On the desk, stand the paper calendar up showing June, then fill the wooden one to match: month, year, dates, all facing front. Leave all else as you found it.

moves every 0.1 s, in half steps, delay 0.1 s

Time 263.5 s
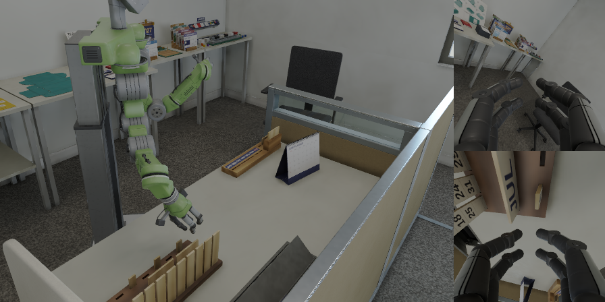C530 R474711491541589521422521559020t518482647i518518647m482518647r482482646e424670551 L469653770496515599581442512020t519518647i518482647m482482647r482518647e412690692

R467514472
R483508486
R492502495
hold
hold
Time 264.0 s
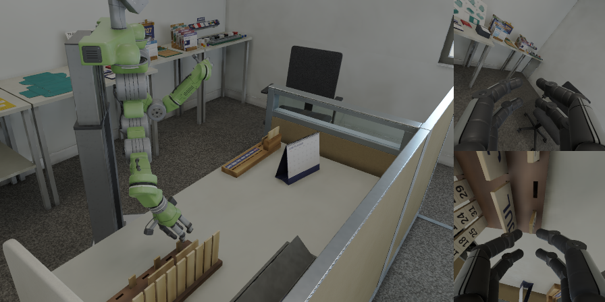C530 R467714485540589521422521559020t518482647i518518647m482518647r482482646e422670546 L469653770496515599581442512020t519518647i518482647m482482647r482518647e412690692

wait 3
R499496506
hold
R497496506
R498498504
hold
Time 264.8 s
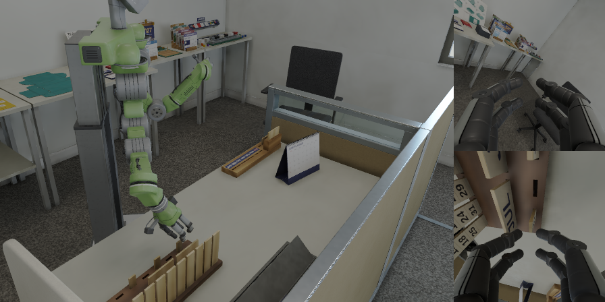C530 R468714486540589521422521559020t518482647i518518647m482518647r482482646e422670546 L469653770496515599581442512020t519518647i518482647m482482647r482518647e412690692

Rt500502500i500498500m500498500r500501500
R498506502t500505500i500495500m500495500r500505500
R498514502t500505500m500495500
R498520502t500505500i500495500m500495500r500505500
R498520500500502500500t500505500i500495500m500495500r500505500
